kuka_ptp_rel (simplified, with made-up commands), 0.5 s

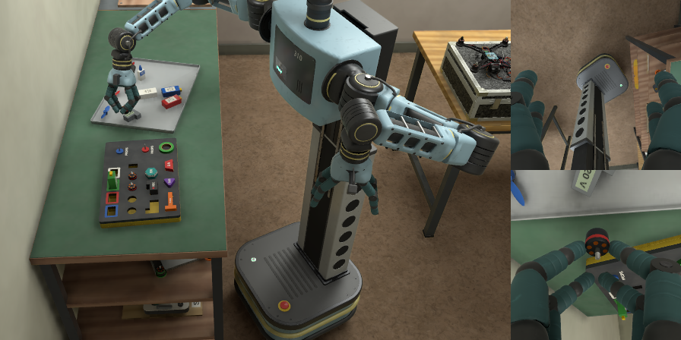R joints 83 77 -103 91 -79 55 49, 492 -401 946, 22 25 -94, -75 66 0, 20, tips 19 -16 131, 19 20 131, -19 10 129, -19 -9 129. L joints 98 118 -68 135 -71 113 -17, 235 421 1173, 0 0 -100, 80 -60 0, 112, tips 19 66 131, 19 -66 131, -19 -66 131, -19 66 131. Torso joints 783. Base. Camera 821 1028 2046, -36 -62 -70, -88 48 3

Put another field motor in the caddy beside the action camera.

R: PTP_REL {A1 2.91, A2 -18.98, A3 -3.01, A4 0.46, A5 -9.89, A6 -2.20, A7 27.63}
R: GRIP(4.8)
L: PTP_REL {A1 0.05, A2 0.06, A3 0.08, A4 0.01, A5 0.08, A6 0.09, A7 -0.03}
